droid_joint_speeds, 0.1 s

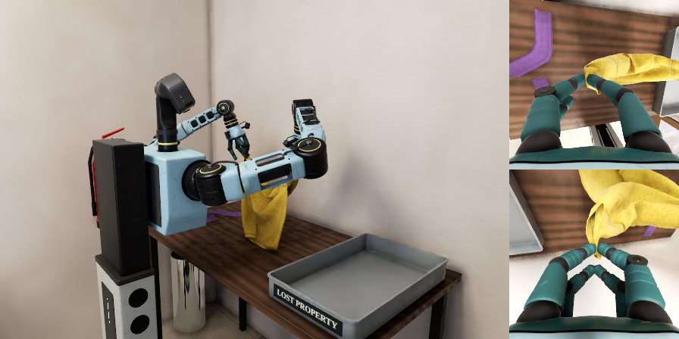R joints 106 37 -75 87 97 -95 -38, 540 -126 340, 26 22 -94, -3 97 22, 0, tips 18 -4 132, 19 11 131, -19 6 132, -19 -5 132. L joints 106 51 -73 97 -79 97 -39, 505 191 341, 26 -22 -94, -2 -98 22, 0, tips 19 -3 129, 19 -18 131, -19 -40 131, -19 37 131. Torso joints 677. Base. Camera -434 -1013 562, 63 75 -18, 77 -64 0

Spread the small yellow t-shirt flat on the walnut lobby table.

[0.01, -0.04, 0.04, -0.06, -0.01, -0.04, -0.01, 1.00, 0.000, 0.000, 0.000, 0.000, 0.000, 0.000, 0.000, 0.000, 0.000, 0.000, 0.000, 0.000, 0.02, -0.05, 0.01, -0.06, 0.00, 0.03, -0.01, 1.00, 0.000, 0.000, 0.000, 0.000, 0.000, 0.000, 0.000, 0.000, 0.000, 0.000, 0.000, 0.000, 0.088, 0.000, 0.000, 0.00]
